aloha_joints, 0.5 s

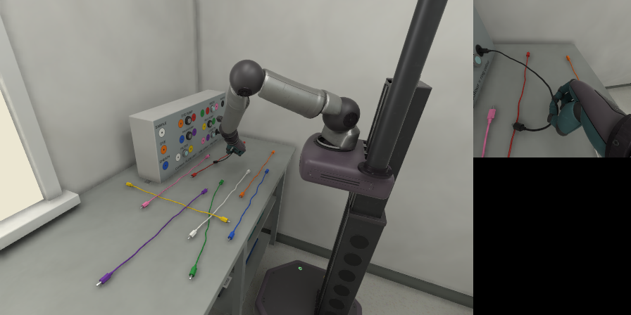R joints -36 71 -47 103 11 22 133, 525 -145 916, 44 -16 -89, -50 -86 -9, 0, tips 16 44 107, 19 52 108, 7 45 63, -10 43 56, -22 42 51. Torso joints 817. Base. Camera 74 862 1455, 34 -82 -45, -92 -40 4
[-0.622, 1.234, -0.825, 1.792, 0.197, 0.389, 2.316, 0.00, 0.016, 0.044, 0.107, 0.019, 0.052, 0.108, 0.007, 0.045, 0.063, -0.010, 0.043, 0.056, -0.022, 0.042, 0.051, 0.817, 0.000, 0.000, 0.000]

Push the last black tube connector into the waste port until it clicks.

[-0.799, 1.413, -0.781, 1.716, 0.244, 0.563, 2.535, 0.00, 0.023, 0.071, 0.081, 0.026, 0.025, 0.082, 0.007, 0.045, 0.063, -0.010, 0.044, 0.055, -0.021, 0.041, 0.051, 0.818, 0.000, 0.000, 0.000]
